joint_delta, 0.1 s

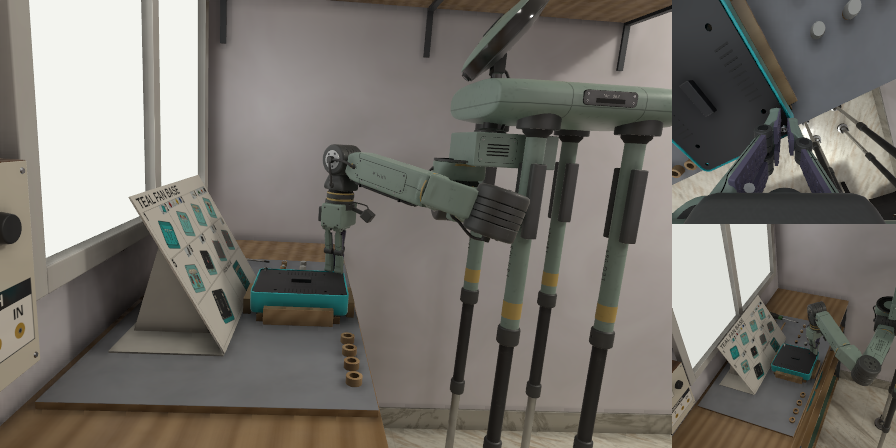R joints -89 92 74 134 77 100 163, 537 130 853, 0 0 -100, -48 -87 0, 7. Torso joints 586. Base. Camera 600 1152 1144, -5 -98 -19, -100 4 6

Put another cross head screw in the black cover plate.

R500500500500500500501512 B500500500
